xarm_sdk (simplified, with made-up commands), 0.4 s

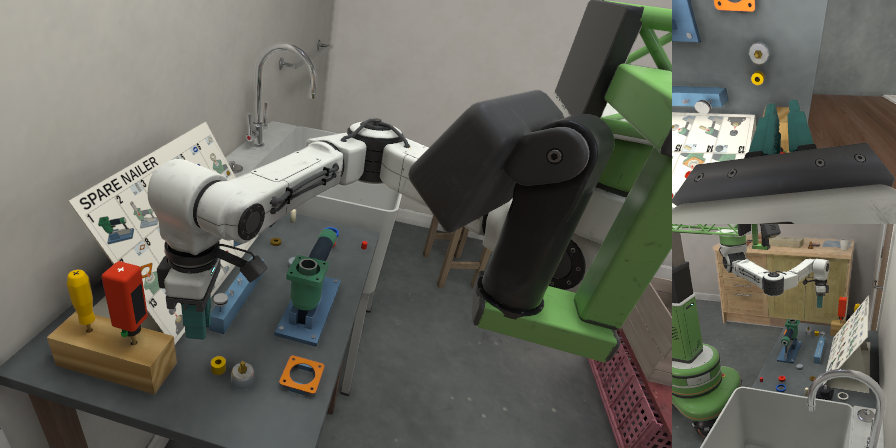R 803 77 167, 0 0 -100, -26 96 0, 15. Base. Camera 523 485 657, 18 -83 -52, -95 -28 11
arm.set_servo_cartesian([803.2, 77.0, 167.4, -180.0, 0.2, -164.7])
arm.set_gripper_position(139)
base.move(0.0, 0.0, 0.0)

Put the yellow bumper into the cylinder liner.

arm.set_servo_cartesian([807.6, 27.4, 80.8, -179.9, 0.2, -164.6])
arm.set_gripper_position(362)
base.move(-0.1, 0.0, 0.0)
